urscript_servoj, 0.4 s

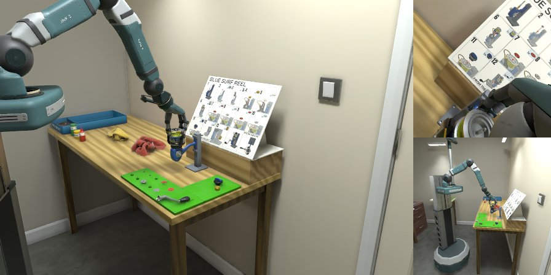R joints -34 52 105 -13 0, 533 335 997, 0 0 -100, 83 55 0, 46, tips 15 14 124, 24 75 126, 7 75 126. Torso joints 852. Base. Camera 419 -990 1391, 17 94 -30, 98 -18 0
servoj([-0.5896, 0.9047, 1.8251, -0.2350, 0.0034])
rq_move(133)
set_thumb([0.015, 0.014, 0.124])
set_index([0.024, 0.075, 0.126])
set_middle([0.007, 0.075, 0.126])
set_torso([0.852])
set_base([0.000, 0.000, 0.0000])

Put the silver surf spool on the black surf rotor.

rq_move(86)
set_thumb([0.015, 0.007, 0.124])
set_index([0.024, 0.086, 0.126])
set_middle([0.007, 0.086, 0.126])
set_base([0.000, 0.000, -0.0004])
